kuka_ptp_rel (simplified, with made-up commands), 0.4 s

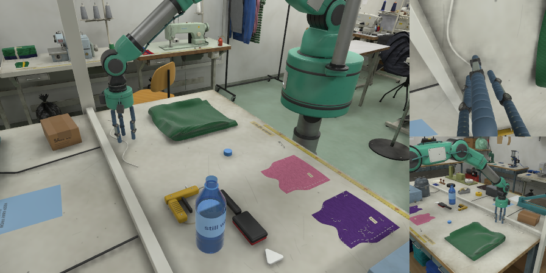R joints -40 63 11 54 0 52 55, 758 608 26, 0 0 -100, -26 -97 0, 48. Torso joints 260. Camera 191 1449 595, 23 -83 -51, -96 -27 1

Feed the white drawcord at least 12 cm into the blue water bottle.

PTP_REL {A1 -0.02, A2 0.75, A3 0.09, A4 -0.47, A5 -0.01, A6 -0.36, A7 0.03}
